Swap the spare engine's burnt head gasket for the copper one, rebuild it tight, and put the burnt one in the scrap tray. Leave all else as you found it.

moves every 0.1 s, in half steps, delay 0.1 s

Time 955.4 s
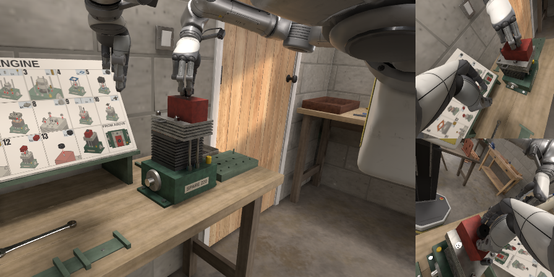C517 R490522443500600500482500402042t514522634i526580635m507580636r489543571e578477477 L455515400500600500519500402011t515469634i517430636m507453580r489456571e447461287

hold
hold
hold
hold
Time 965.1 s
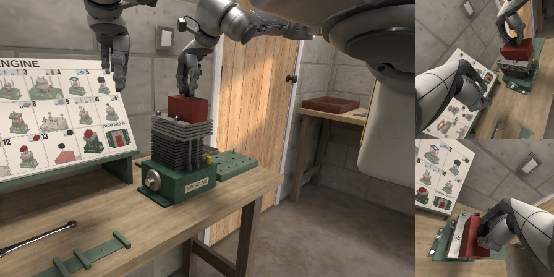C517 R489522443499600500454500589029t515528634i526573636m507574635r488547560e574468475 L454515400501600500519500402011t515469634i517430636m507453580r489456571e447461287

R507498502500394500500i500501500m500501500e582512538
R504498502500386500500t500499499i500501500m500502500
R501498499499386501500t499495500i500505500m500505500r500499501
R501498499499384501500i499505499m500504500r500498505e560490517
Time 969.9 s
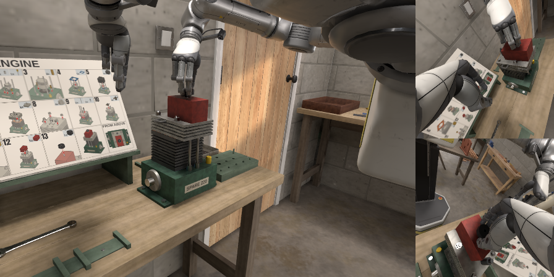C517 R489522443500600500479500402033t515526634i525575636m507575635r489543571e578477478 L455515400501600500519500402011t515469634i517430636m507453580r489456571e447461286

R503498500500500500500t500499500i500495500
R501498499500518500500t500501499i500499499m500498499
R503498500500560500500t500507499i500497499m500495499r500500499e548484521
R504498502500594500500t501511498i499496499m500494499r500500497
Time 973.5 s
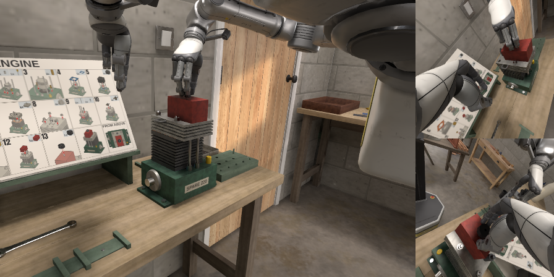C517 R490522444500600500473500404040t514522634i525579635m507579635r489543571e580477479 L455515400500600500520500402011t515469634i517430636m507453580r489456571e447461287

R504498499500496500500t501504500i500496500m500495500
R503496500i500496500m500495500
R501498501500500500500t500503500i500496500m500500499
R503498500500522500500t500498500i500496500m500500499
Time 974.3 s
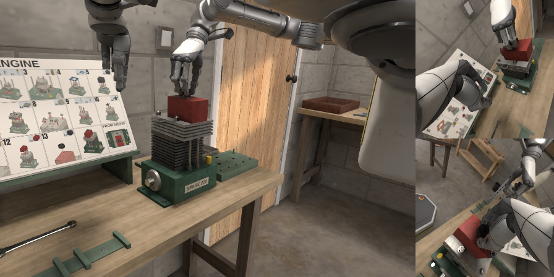C517 R489522443501600501443501418030t515527634i525573635m507574635r489543571e587474481 L455515400501600500519500402011t515469634i517430636m507453580r489456571e447461286

R503498500500600503500t500512498i499492498m499490497r500500497
R504498499500596503500t500511497r500500497e521516508
R504498499500602503500t500511497r500500497
R504498502500610503500t500512497i499493498r500501497
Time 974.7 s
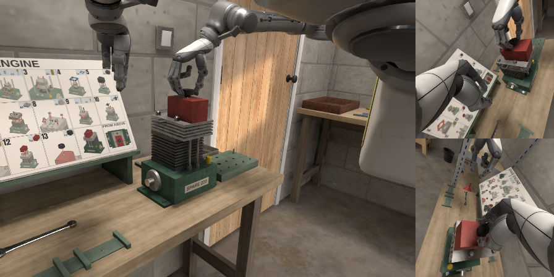C517 R489522443501600500403501476028t515528634i525573635m506573636r489544566e596469484 L455515400501600501520500402011t515469634i517430636m507453580r489456571e447461286

R504498499501612501500t500511497r500501497
R503498500503612500500t500511497r500501497
R504498502503612500500t500511497e409484462
R504498502503610500500t500510498i499494499m500492497r500501499e409472456
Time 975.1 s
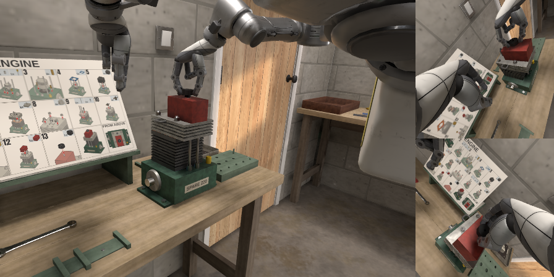C517 R489522443500600499415501553028t515528634i526573635m506573636r489545562e586472481 L455515400500600500520500402011t515469634i517430636m507453580r489456571e447461287

R506498500503574500500t500504499i500498499m500497499
R506496500503524497500t500501500i500501500m500501500r500500501
R507498502501464499500t500500499r500499501
R506498503501416499500t500499500i500501500m500501500
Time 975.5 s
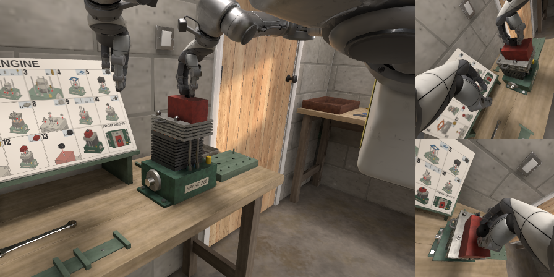C517 R489522443499600500453500588030t515527634i526573635m507574636r489545562e574469475 L454515400501600500519500402011t515469634i517430636m507453580r489456571e447461287

R507498502500392500500i500501500m500501500
R504498499499386501500t500498500i500502500m500503500e583508532
R501498499499386501500t499496500i500503500m500506500r500500502
R501496499500386503500i500504500r500499505
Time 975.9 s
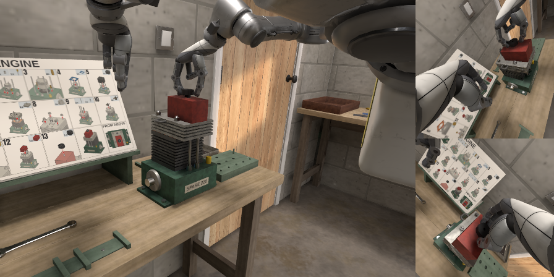C517 R490523443501600500408501539034t515526634i526577635m506576636r489545562e589470482 L455515400500600500519500402011t515469634i517430636m507453580r489456571e447461287

R503496500498390504500i500502500m500502500r500499506
R501494504497398503500r500499505
R500494503497400503500r500500504
R499496499497398503500
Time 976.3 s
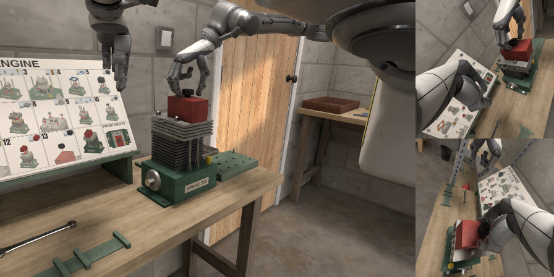C517 R490523444502600501407502463041t514523634i526580635m507580636r489543569e595468483 L455515400500600500520500402011t515469634i517430636m507453580r489456571e447461286

R500496497499396501500
R500496497499390501500
R500496497499406501500t500501501i500497500m500496500
R500496497497450500500t501504501i500495500m500494500
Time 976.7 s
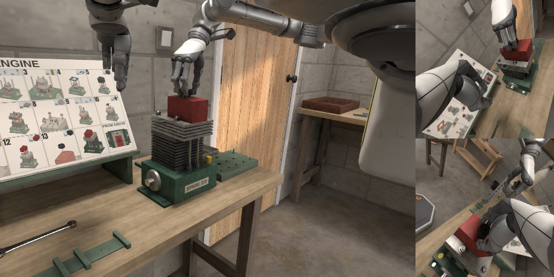C517 R490522444500600501458501409041t514522634i526580635m507580636r489543571e584474480 L455515400500600500520500402011t515469634i517430636m507453580r489456571e447461287

Ri500495500m500494500
R504496499500496500500t501505500i500495500m500494500
Rt501505500i500495500m500497500
R503498500500500500500t500501500i500495500m500499499
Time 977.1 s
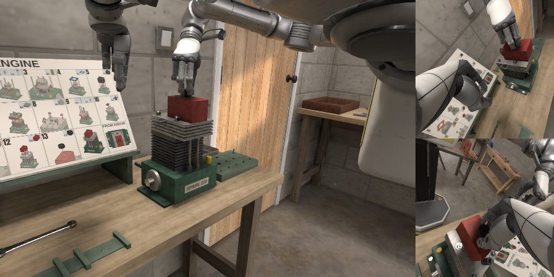C517 R490522443500600499479499402031t515526635i526574635m507574636r489543571e578476478 L455515400500600500519500402011t515469634i517430636m507453580r489456571e447461286

R503498500500522500500i500494500e514488506
R503500500503564500500t501507498i499498499m500495498
R503498503501596501500t501514497i499497499m500493498r500500497
R504498504500604503500t502518496i498494498m500491498
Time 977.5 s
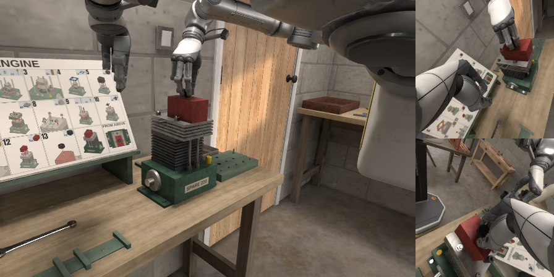C517 R489522443501600501460501408029t515526635i526570636m507573635r489544571e583474480 L455515400501600500519500402011t515469634i517430636m507453580r489456571e448462286

R504498504500604503500t501516496r500500497
R504498502500600503500t501514497i498491498m500489497r500500497
R503498500500598503500t501513496r500500497e522510509
R503498500500602503500t501514496r500500497
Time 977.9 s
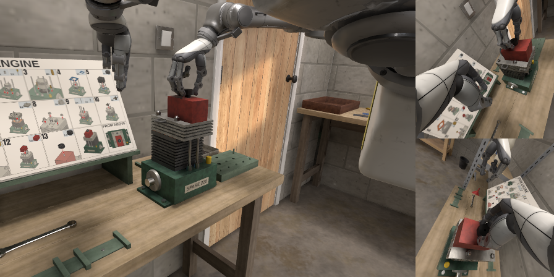C517 R490522443501600501408501460028t515529634i526572636m507574636r489544567e595465483 L455515400500600501520500402011t515469634i517430636m507453580r489456571e448462286

R504498502500610503500t501514496r500501497
R506498500501612501500t501515496r500501497
R504498502501614501500t501514496r500501497
R504498502500614500500t501514496r500501498e409488462
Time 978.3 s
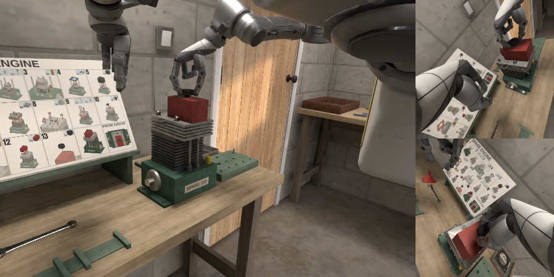C517 R489522443500600499406501535027t515529634i526572636m507574636r489544563e590470482 L455515400501600500520500402011t515469634i517430636m507453580r489456571e447461286

R504498502501610499500t501512497i499493498m499491497e408472455
R507498502503572497500t500505499i500497499m500497499
R507496502503522497500t500501500i500501500m500501500r500499501
R507498502501464499500t500500499
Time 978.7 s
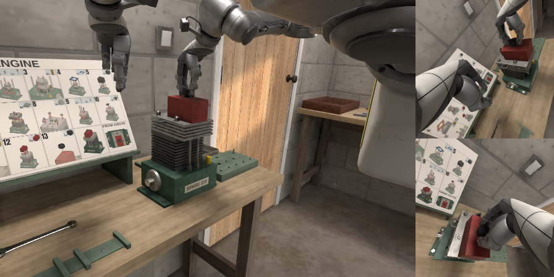C517 R489522443499600499452500588028t515528634i526571636m507573636r489545561e575467475 L454515400501600500519500402011t515469634i517430636m507453580r489456571e447461287

R507498502500418500500t500500499i499501500m500501500
R507498502500392500500t500499500i500501500m500501500e587508539
R506498500501390501500t500498501i500501500m500503500
R501496499500422503500t499495500i500505499m500505499r500500502
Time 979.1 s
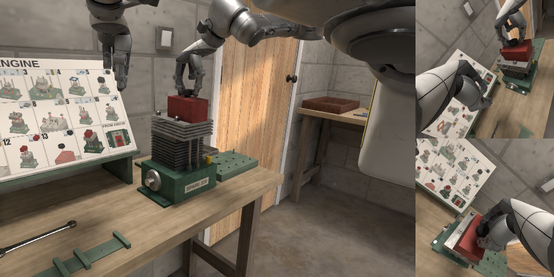C517 R490522444501600500418501557032t515527634i526576636m507575636r489544562e585467480 L455515401500600500519500402011t515469634i517430636m507453580r489456571e447461287

Ri499506499r500499505
R501496499499492501500i499504500r500499506
Rt500499500i500501500r500500506
R503498500499496501500i500498500r500500504
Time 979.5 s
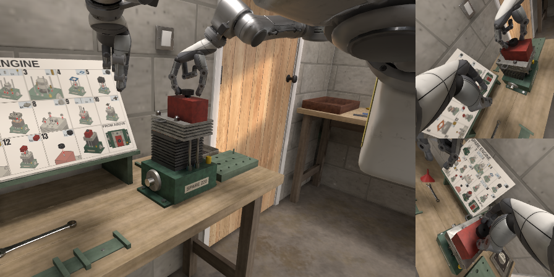C517 R490522444500600500403500526042t514522634i525581636m507580635r489543567e592468482 L455515400500600500520500402011t515469634i517430636m507453580r489456571e447461286

R503500500499462501500
R504500499500420500500r500500501
R504498502500400500500
R501496501499400501500
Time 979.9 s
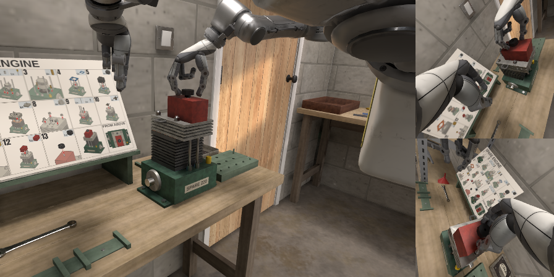C517 R490523443501600500400501498042t514522634i525580636m507580635r489543571e595467483 L455515400500600500519500402011t515469634i517430636m507453580r489456571e447461287

R499494501499400501500e475526496
R500496500499396501500
R501498499499392501500
R502496496497388500500
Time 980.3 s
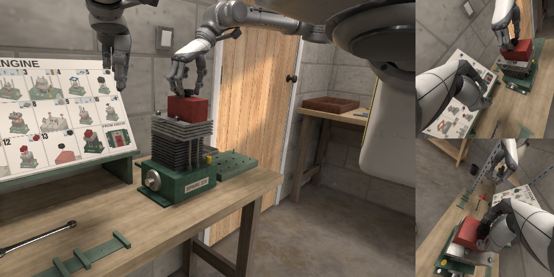C517 R490522444500600501427501431042t514522634i525579636m507580635r489544571e591471483 L455515400500600500520500402011t515469634i517430636m507453580r489456571e447461286

R503496494499408499500t500502500i500496500m500497500
Rt501504500i500495500m500495500
Rt501504500i500494500m500495500
R506498500500496500500t501504500i500494500m500495500
